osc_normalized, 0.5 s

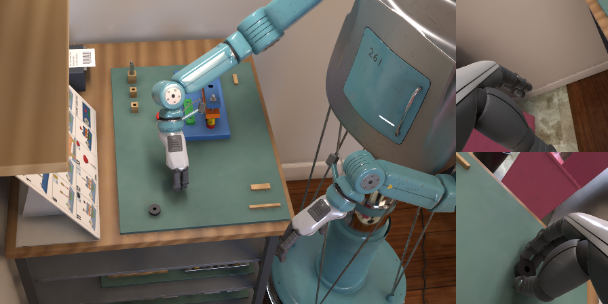R 491 -229 811, 2 3 -100, 40 92 4, 21, tips 16 28 124, 24 64 125, 6 65 125. L 391 124 921, 0 0 -100, -100 0 0, 96, tips 15 12 123, 21 -106 124, 4 -106 125. Base. Camera 1028 626 2105, -41 -51 -76, -83 55 8

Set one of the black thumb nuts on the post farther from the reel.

[-0.306, -0.208, 0.353, 0.007, -0.005, 0.153, 0.87, 0.000, 0.000, 0.000, 0.000, 0.000, 0.000, 0.000, 0.000, 0.000, 0.000, 0.000, 0.000, 0.000, 0.000, 0.000, -1.00, 0.000, 0.000, 0.000, 0.000, 0.000, 0.000, 0.000, 0.000, 0.000, 0.000, 0.000, 0.000]
